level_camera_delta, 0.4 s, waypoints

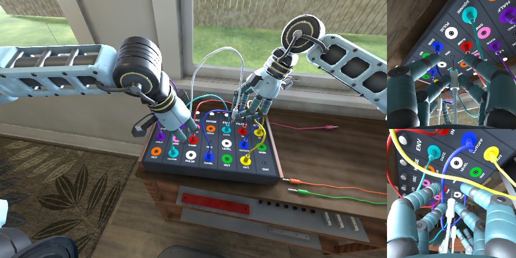R 146 322 357, -36 93 -2, 30 10 -95, 25, tips 19 -21 131, 19 21 131, -19 11 134, -19 -14 134. L -24 327 285, 27 93 23, -59 -3 81, 32, tips 19 24 131, 19 -24 131, -19 -7 132, -19 17 131. Base. Camera 537, 0 75 67, 100 0 0

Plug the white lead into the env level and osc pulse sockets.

R499588499501500500499t500500500i500500500m500487495r500510496 L500588497500500499501t500501500i500500500m500514493r500487495 B500500500
